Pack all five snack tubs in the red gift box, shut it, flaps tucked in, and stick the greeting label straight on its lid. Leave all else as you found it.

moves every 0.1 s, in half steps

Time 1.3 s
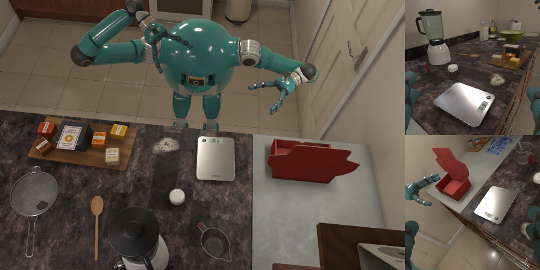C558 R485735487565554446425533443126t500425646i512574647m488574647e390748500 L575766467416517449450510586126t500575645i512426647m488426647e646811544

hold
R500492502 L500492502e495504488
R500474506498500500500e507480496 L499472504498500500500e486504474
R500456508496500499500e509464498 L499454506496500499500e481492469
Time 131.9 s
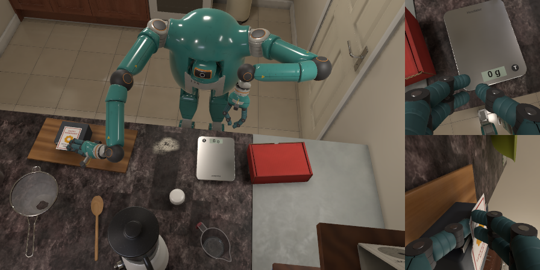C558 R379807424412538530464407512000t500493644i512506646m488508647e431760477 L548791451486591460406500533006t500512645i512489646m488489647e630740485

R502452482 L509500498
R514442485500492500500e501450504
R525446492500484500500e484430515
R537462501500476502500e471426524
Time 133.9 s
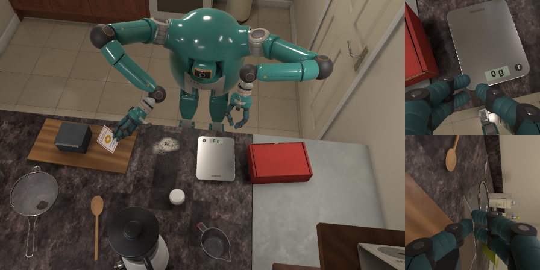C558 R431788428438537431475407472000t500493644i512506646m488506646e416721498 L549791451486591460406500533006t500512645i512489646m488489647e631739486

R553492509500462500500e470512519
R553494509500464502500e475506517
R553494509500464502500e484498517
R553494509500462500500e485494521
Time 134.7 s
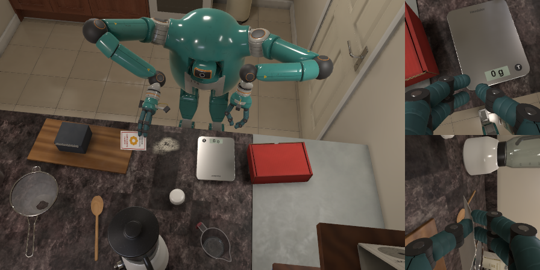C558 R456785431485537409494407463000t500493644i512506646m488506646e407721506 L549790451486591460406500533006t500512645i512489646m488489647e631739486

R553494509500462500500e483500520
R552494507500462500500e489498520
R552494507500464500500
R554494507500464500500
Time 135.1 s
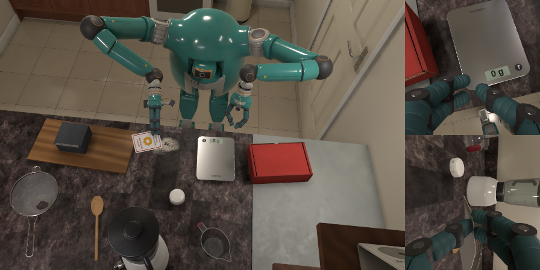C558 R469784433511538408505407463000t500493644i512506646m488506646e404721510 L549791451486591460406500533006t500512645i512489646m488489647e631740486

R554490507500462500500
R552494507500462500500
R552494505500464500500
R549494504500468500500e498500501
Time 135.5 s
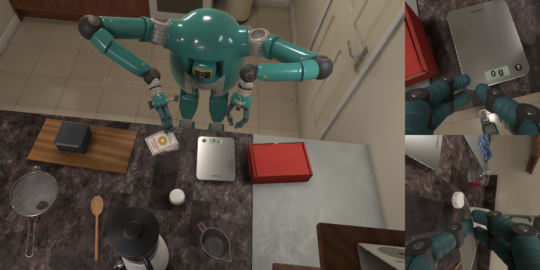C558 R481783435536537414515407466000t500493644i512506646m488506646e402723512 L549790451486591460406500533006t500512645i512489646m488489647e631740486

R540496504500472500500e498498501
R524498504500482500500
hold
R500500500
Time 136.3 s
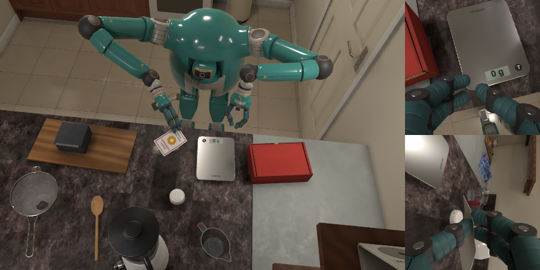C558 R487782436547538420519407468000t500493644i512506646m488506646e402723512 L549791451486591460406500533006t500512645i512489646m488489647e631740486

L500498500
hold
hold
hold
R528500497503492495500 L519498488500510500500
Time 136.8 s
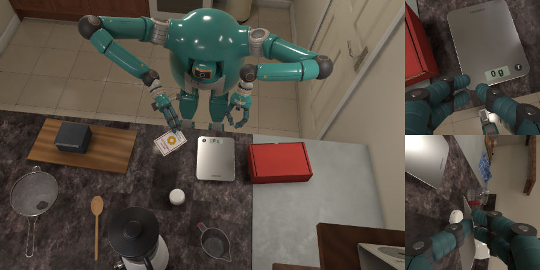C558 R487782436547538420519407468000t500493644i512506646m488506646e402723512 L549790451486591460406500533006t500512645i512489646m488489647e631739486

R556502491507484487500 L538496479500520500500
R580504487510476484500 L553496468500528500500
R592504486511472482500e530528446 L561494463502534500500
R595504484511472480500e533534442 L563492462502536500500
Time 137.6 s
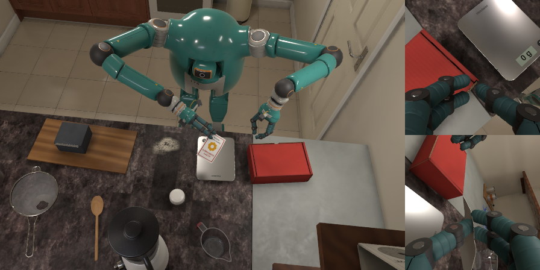C558 R526784431582531451509410458000t500493644i512506646m488506646e414739489 L574787436469591471431500573006t500512645i512489646m488489647e646742503

R596506485511470480500 L563492460500538500500
R596506485512472478500 L563494460500538500500
R596506485511472480500 L563494460500536500500
R601508484511474482500 L563492460500536500500
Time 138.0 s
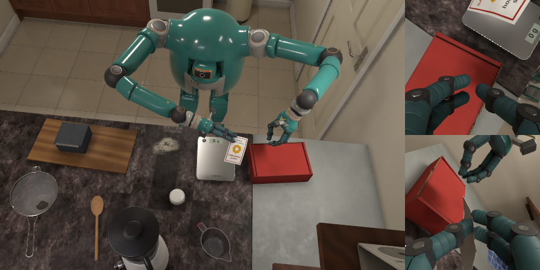C558 R548785428594521474506413451000t500493644i512506646m488506646e428758478 L588785427462591481454500589006t500512645i512489646m488489647e646745503

R603510484508478483500 L562492460500538500500e482504471
R605514485507484487500 L564494458500538500500
R603516484504492493500 L562492460498536500500
R604518487 L552494465498530500500
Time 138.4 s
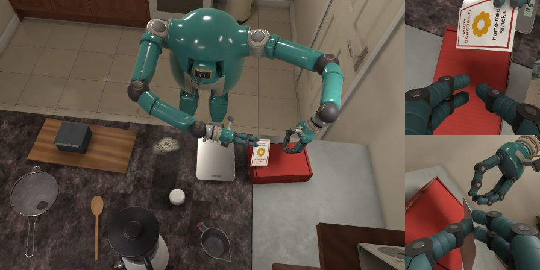C558 R571788425598513487505415447000t500493644i512506646m488506646e450770472 L602784419458590492481500598006t500512645i512489646m488489647e641747495

R602518486500500500500 L541494475500524498500
R587516489500500500500 L524498487500514498500
R568514492
R536506495
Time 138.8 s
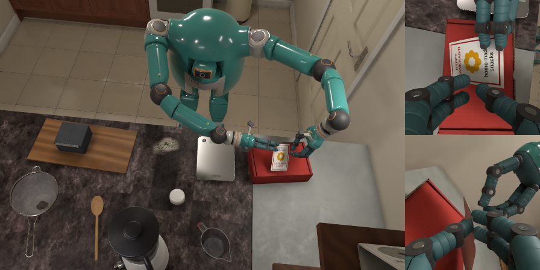C558 R591791423598513488505415447000t500493644i512506646m488506646e472774473 L607783416458591497493500600006t500512645i512489646m488489647e637748490

R511500499
Rt500507497i500493497m500491496
hold
hold
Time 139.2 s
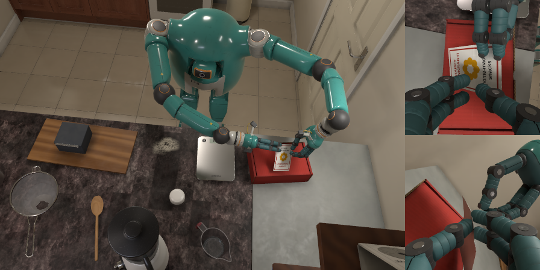C558 R592791423598513488505415447000t500493644i512506646m488506646e474774473 L607783416458591497492500600006t500512645i512489646m488489647e637747490

hold
R500500498
hold
hold
hold
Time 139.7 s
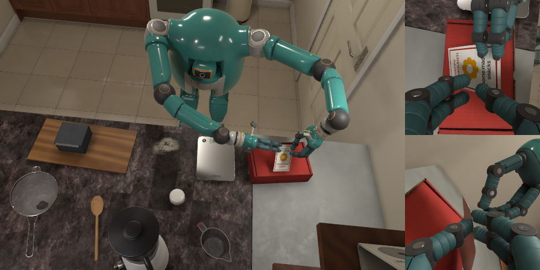C558 R592791423598513488505415447000t500493644i512506646m488506646e474774473 L607783416458591497492500600006t500512645i512489646m488489647e637747490

R502512507504494501500
R505524514510486502500
R503528513517488504500
R501524511523492506500
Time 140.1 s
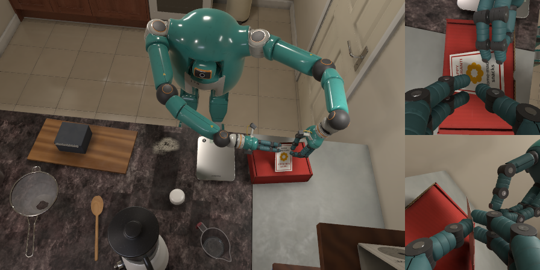C558 R593795425599515495510419442000t500493644i512506646m488506646e477774474 L607783416458591497492500600006t500512645i512489646m488489647e637747490

R500524510525496506500
R501522511526496504500
R500522508528496505500
R500520508525496506500 L499504498
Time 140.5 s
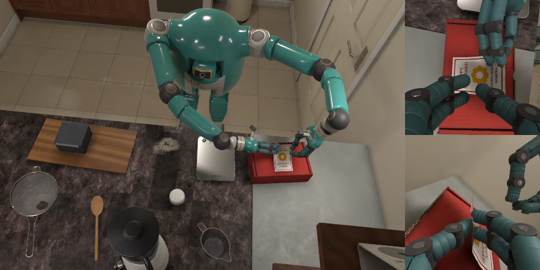C558 R592801427598520502515433427000t500493644i512506646m488506646e480774474 L607783416458591497492500600006t500512645i512489646m488489647e637747490

R500516506521496505500 L484520496
R501514504519496505500 L471544493
R500510500517498504500 L469566492
R500508498516498504500 L473578493
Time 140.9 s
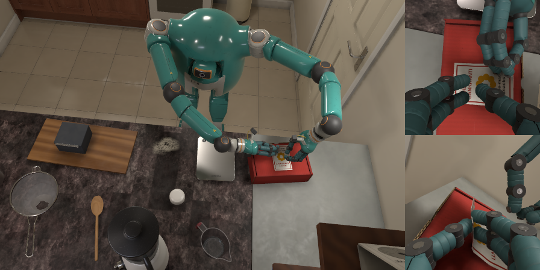C558 R592804428597523508519446418000t500493644i512506646m488506646e484774476 L602792414458591497492500600006t500512645i512489646m488489647e637751489

R500508498514498501500 L484566498
R500506500512498501500 L494548500
L500530500
L500520500
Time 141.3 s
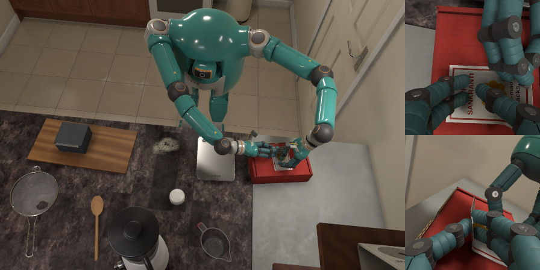C558 R593805428597523511521453414000t500493644i512506646m488506646e488775477 L600803414458591497492500600006t500512645i512489646m488489647e638756489

L500512500
R500502500
hold
Lm500498502
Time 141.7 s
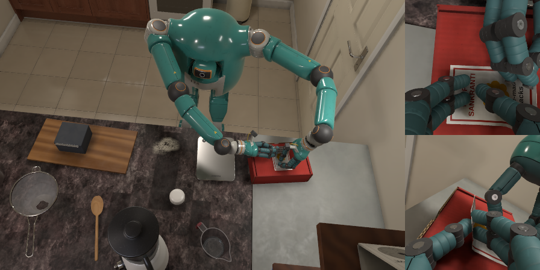C558 R592805428597523511521453414000t500493644i512506646m488506646e488775477 L600804413458591496492501600005t500512645i512489646m488491645e638756489

L501506504
R500504500 L502494517m500497502e509486513
R500508500 L503486528m500497502
L504496532m500499500
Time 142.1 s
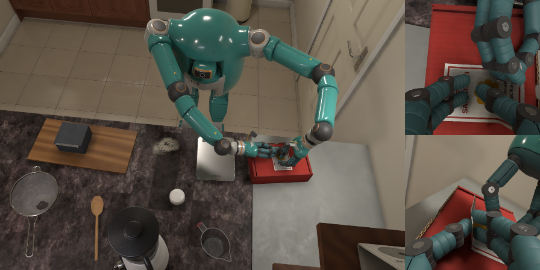C558 R593806428597523511521453414000t500493644i512506646m488506646e489776477 L600802416458591496492500600006t500512645i512489646m488488647e640754491

L503516530m500501500
R500502498502500500500 L502518517m500501499
hold
Lm500501500
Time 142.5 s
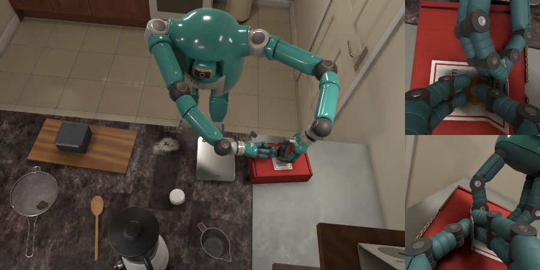C558 R592806428597523511521454414000t500493645i512506646m488506646e490776478 L601804420458591496492501600006t500512645i512489646m488488646e643754495

L501508502m500502500
hold
hold
R500498498t500504498i500497498m500496498
R500496500t500501500i500499500m500499500 Lm500502501
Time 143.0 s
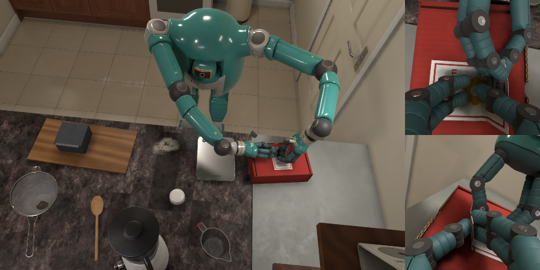C558 R592806428597523511521454414000t500493645i512506646m488506646e490776478 L601804420458591496492501600006t500512645i512489646m488488646e643754495

R497494503t500499500i500502500m500502500
R496494509t500497500i500503500m500503500 Lm500502501
R493494511t500496500i500504500m500504500
R493494513t500501499i500499500m500499500
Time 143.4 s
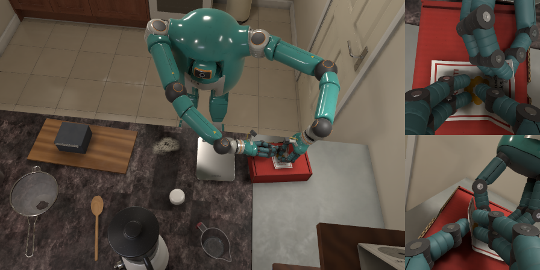C558 R592806430597524511521454414002t500489645i512509646m488508646e485775476 L601804420458591496492501600004t500512645i512489646m488492646e643754495

R489492518t500493499i500508500m500508500 Lm500497502
R482486522t500488500i500511501m500512500 Lm500496502
R469464527t500486500m500513500 Lm500494502
R457444531t500489500i500506500m500507500e418460484 Lm500493503
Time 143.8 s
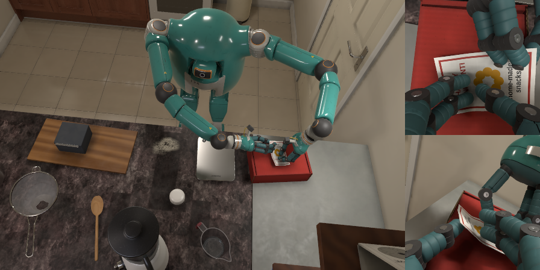C558 R588802434597524511521454414021t500479645i512517647m488518647e473771473 L601804420458591497492500600003t500512645i512489646m488494645e643754495

R450436543t500493500m500502500e410452488 Lm500491503
R447438557500498500500i500501500m500499500e406448495 Lm500489504
R446454569
R452468577t500501500 Lm500490503
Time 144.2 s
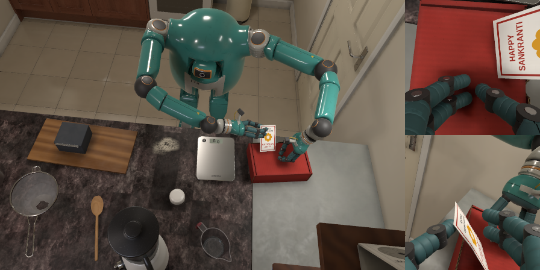C558 R576789446597524510521454414030t500473645i512520647m488520647e453760471 L601804421458591497492500600004t500512645i512489646m488492645e643754495

R463480567500498500500t500502500 Lm500490504
R474486547t500503501 Lm500489504
R486494523t500503501 Lm500489504
Rt500503500 Lm500488504
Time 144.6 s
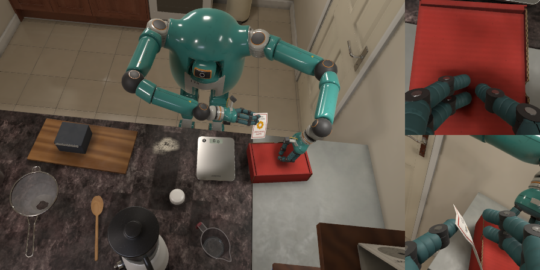C558 R569786457597524511521454414027t500475646i512520647m488520647e443756473 L601804421458591497492500600004t500512645i512489646m488492645e643754495

Rt500503500 Lm500488504
R502500499 Lm500487504
Rt500502500 Lm500487505
Lm500487505
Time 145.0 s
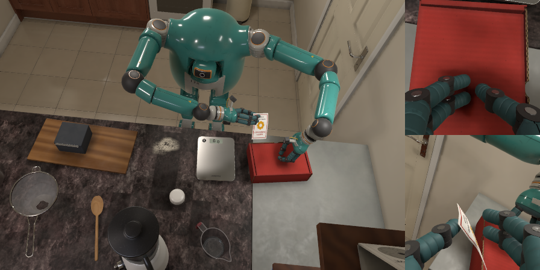C558 R569786457597524511521454414025t500478646i512520647m488520647e444756473 L601804421458591497492500600005t500512645i512489646m488491646e643754495

Lm500487505
hold
Lm500487504
hold
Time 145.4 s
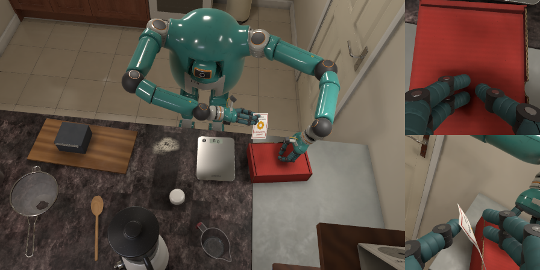C558 R569786457597524511521454414024t500479646i512520647m488520647e444756473 L601804421458591497492500600005t500512645i512489646m488490646e643754495

R507498489t500502500i500499500m500499500 L501492496m500486504
R517492473t500505499i500496499m500497499 L500464498
R527492459499500498500t500508497i500494498m500494498 L506434491499506504500m500495501
R532498454497502495500t500510496i500492497m500492497 L515414481500516508500m500508498
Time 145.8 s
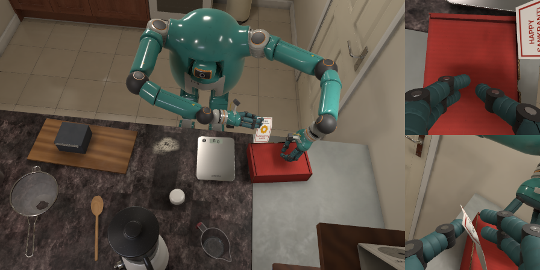C558 R574784450597523511521453414014t500485644i512516645m488516645e448756472 L602794420456590498495500600011t500512645i512489646m488478650e642752494

R532508452496506491500i500494498m500494498 L516420475501522511500m500511497
R529512451495508488500t500505498i500495499m500495499 L515438473501522511500
R528518453493508486500t500503500 L513462481500516508500
R530518454491508485500t500499501i500500501m500500501 L506482491m500502499
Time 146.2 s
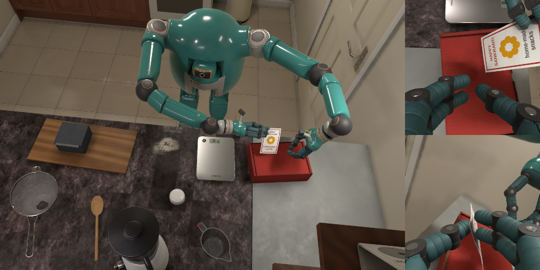C558 R581787440599514505512447416002t500491642i512510644m488510644e456766471 L605782415450587504509500600006t500512645i512489646m488488647e634750485

R530520454491508485500t500498502 L502496499500502500500
R530518454494508484500t500492504i500505503m500504503
R530520456494508484500t500492504i500504502m500504502
R523516466495508488500t500493503
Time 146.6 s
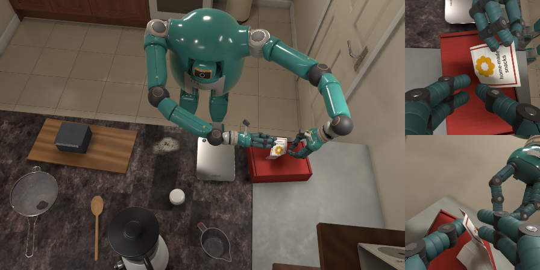C558 R588791430600503500501442418013t500484646i512514647m488514646e467778473 L605782415450587505510500600006t500512645i512489646m488489647e633749485

R510508484497504495500t500496501
hold
hold
R500500500 L500500500
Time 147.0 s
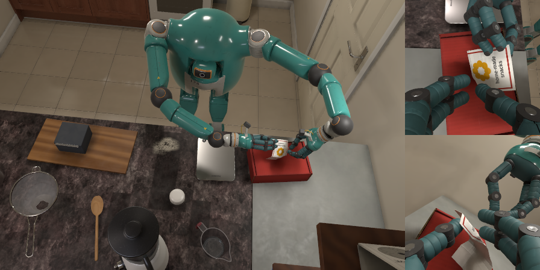C558 R588791429600501499500441419017t500481646i512515647m488515647e470780474 L605782415450587505510500600006t500512645i512489646m488489647e633749485

Rt500501500
R494498507501498502500
R489494518503498505500t500502499 L498502500
R497498503500500500500
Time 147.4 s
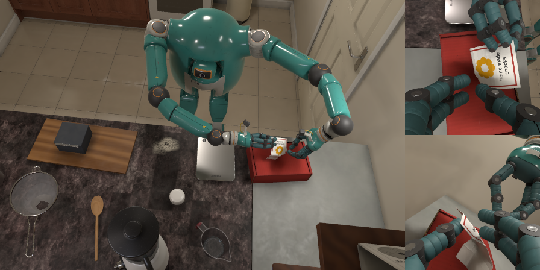C558 R587790431600503499501442418015t500482646i512515647m488515647e468779473 L605782415450587505510500600006t500512645i512489646m488489647e633749485

R514510479496504493500t500502499
R516514475496504491500
R509506488499502496500
Rt500501500
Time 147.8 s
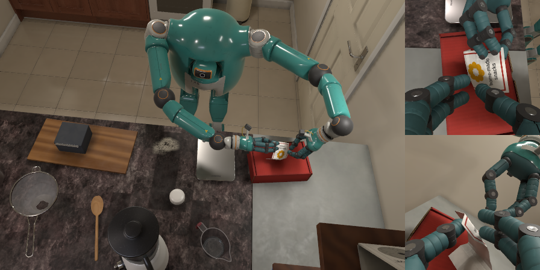C558 R590792427600499497497441420014t500484645i512515647m488515647e473783475 L605782415450587505510500600006t500512645i512489646m488489647e633750485

L498500501
hold
hold
hold
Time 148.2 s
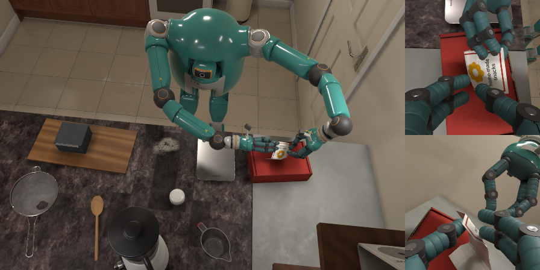C558 R590792427600499497497441420013t500484645i512515647m488515647e473783475 L605782415450587505510500600006t500512645i512489646m488489647e633750485

hold
R499490504
R498478508
R500472508
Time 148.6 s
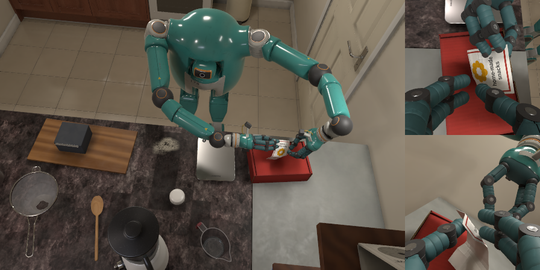C558 R589789428600499497497441420013t500484645i512515647m488515647e471781474 L605782415450587505510500600006t500512645i512489646m488489647e633750485

R500472506
R500472502t500499500
R500472500
R500472500
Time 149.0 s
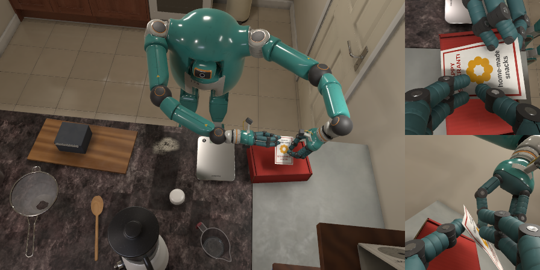C558 R589782429600499497497441420014t500484645i512515647m488515647e470777473 L605782415450587505510500600006t500512645i512489646m488489647e633750485

R500474500t500500501
R500484500
hold
hold
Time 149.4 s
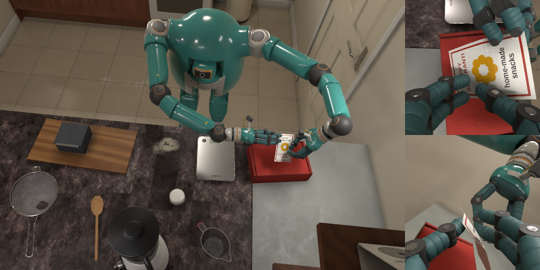C558 R589780429600499497497441420014t500484646i512515647m488515647e469775473 L605782415450587505510500600006t500512645i512489646m488489647e633750485

hold
Rt500500499
hold
hold
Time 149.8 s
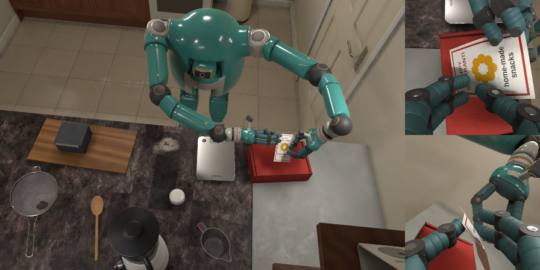C558 R589780429600499497497441420014t500484645i512515647m488515647e469775473 L605782415450587505510500600006t500512645i512489646m488489647e633750485

hold
hold
R505516489505498497500
R508534477510496492500
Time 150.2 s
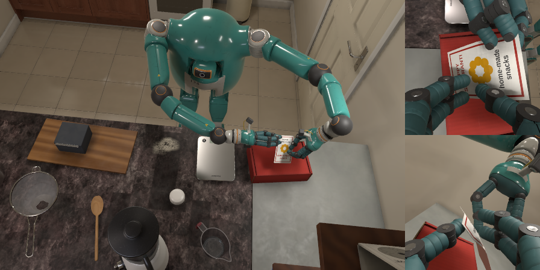C558 R590782427600497498497443418014t500484645i512515647m488515647e471776473 L605782415450587505510500600006t500512645i512489646m488489647e633750485

R510540476511496490500
R507540479508496492500
R505536489505498495500
R500532498
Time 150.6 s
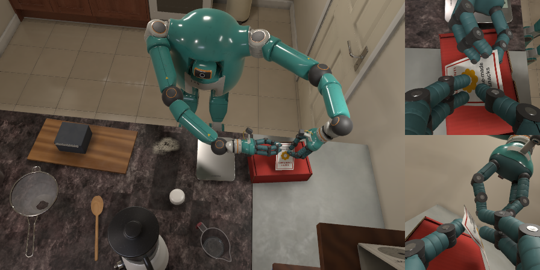C558 R592790424600492500496448415014t500484645i512515647m488515647e482782477 L605782415450587505510500600006t500512645i512489646m488489647e633750485

R500528502503500503500
R499526504505498505500
R498522508506496508500
R498520510510494509500
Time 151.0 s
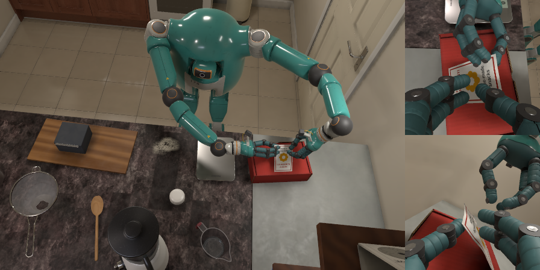C558 R591795425600497502500451413014t500484645i512515647m488515647e482784477 L605782415450587505510500600006t500512645i512489646m488489647e633750485

R498518510510494509500
R498520510508496508500
R498520510508496508500
R498518510510494509500
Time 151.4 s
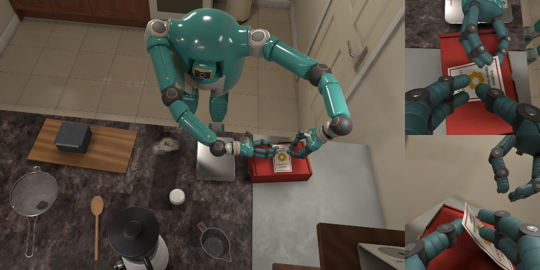C558 R590800427600503506506458409014t500484645i512515647m488515647e481783477 L605782415450587505510500600006t500512645i512489646m488489647e633750485

R498518510510494509500t500501500
R498518510510496509500
R498516508508496508500
R499510504507496506500 L498502500
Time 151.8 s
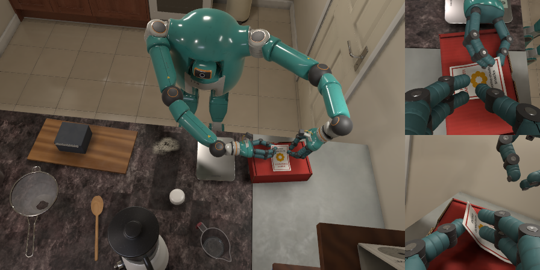C558 R590804429599508510512465407013t500485645i512515647m488515647e482782476 L605782415450587505510500600006t500512645i512489646m488489647e633750485

R501508502507496504500 L492516498
R502508500510498502500t500499500 L487532495
R500506500510498502500 L483540494500498500500
R500506498508498502500 L481542495
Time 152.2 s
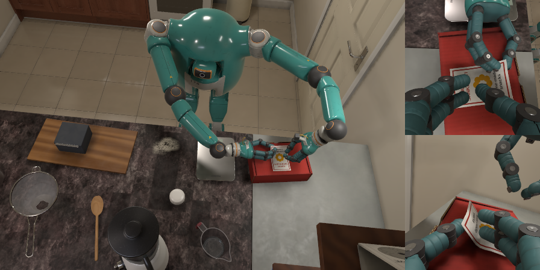C558 R590805429599510512515472405014t500484645i512515647m488515647e485782477 L601789414450587504509500600006t500512645i512489646m488489647e633752485

R500506498507498504500t500500501 L483540496
R502506500507498504500 L485536494
L490522498
R500502500502500500500 L496508499
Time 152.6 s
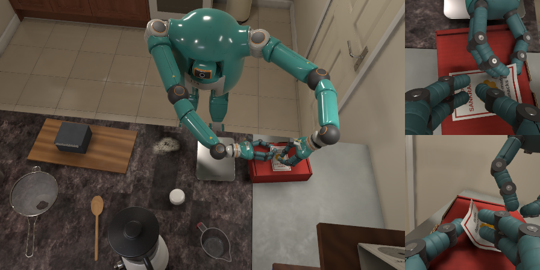C558 R590806429598511514516476404014t500484646i512515647m488515647e488781478 L599795413450587504509500600006t500512645i512489646m488489647e634756484

hold
Rt500500499
L500504500
L499520498
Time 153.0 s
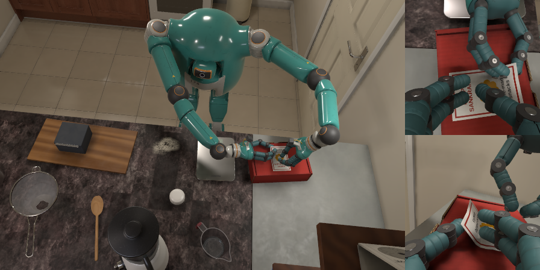C558 R590806429598511514516476404014t500484645i512515647m488515647e488781478 L599796413450587504509500600006t500512645i512489646m488489647e634756484

L500536494501502502500
L500538494
L499530498
R500498500 L500520500
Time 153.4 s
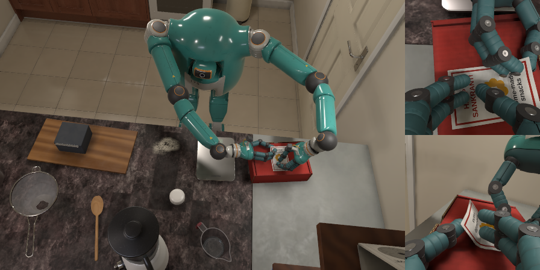C558 R590806429598511514516476404014t500484645i512515647m488515647e488782478 L598803412449586505509500600006t500512645i512489646m488489646e633760483

L500516500
hold
L500510500500500498500
L492496500
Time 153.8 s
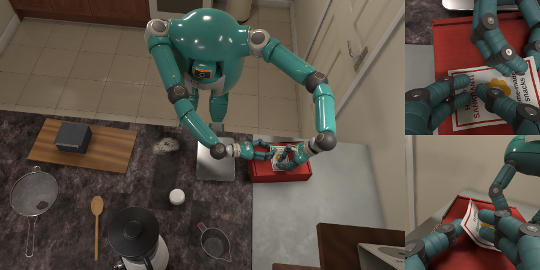C558 R590806429598511514516476404014t500484645i512515647m488515647e488781479 L598804412450586504509501600005t500512645i512489646m488491645e633760483

L482486500m500498502
L474498496m500498502
L476516496m500499500e493500494
L486518499
